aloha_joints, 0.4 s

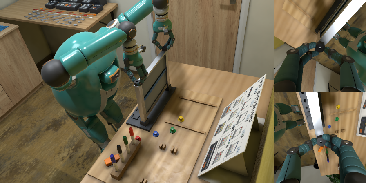R joints 147 67 -92 108 128 -92 76, 399 -120 304, 2 1 -100, 99 -12 2, 16, tips 0 -16 144, 12 14 145, -12 19 147. L joints 133 71 -75 109 -57 103 -74, 396 163 303, -1 2 -100, -82 -58 0, 14, tips 0 17 144, 12 -18 146, -12 -10 145. Torso joints 431. Base. Camera 901 -824 980, -45 61 -65, 87 48 -14
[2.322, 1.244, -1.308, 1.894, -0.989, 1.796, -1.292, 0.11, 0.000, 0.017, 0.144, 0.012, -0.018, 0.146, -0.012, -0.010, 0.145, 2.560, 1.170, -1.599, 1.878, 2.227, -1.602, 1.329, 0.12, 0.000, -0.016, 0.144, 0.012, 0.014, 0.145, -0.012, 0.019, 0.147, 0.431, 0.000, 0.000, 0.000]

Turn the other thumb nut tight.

[2.354, 1.236, -1.351, 1.875, -0.971, 1.782, -1.166, 0.18, 0.000, 0.022, 0.145, 0.012, -0.022, 0.147, -0.012, -0.015, 0.145, 2.561, 1.176, -1.599, 1.878, 2.230, -1.606, 1.331, 0.00, 0.000, 0.009, 0.131, 0.012, -0.002, 0.138, -0.012, -0.008, 0.135, 0.431, 0.000, 0.000, 0.000]
